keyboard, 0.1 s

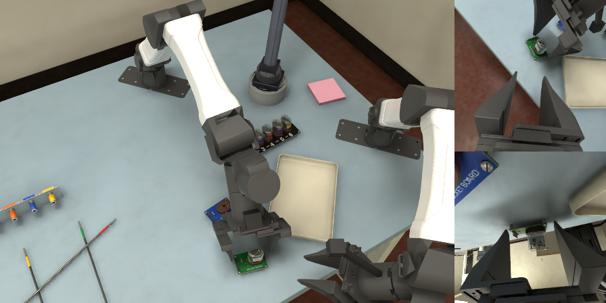R 41 769 349, 15 77 -62, 97 0 24, 75. L 137 700 283, -68 69 25, 34 0 94, 43. Camera 787, 0 79 61, 100 0 0

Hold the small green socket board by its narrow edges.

R> f1
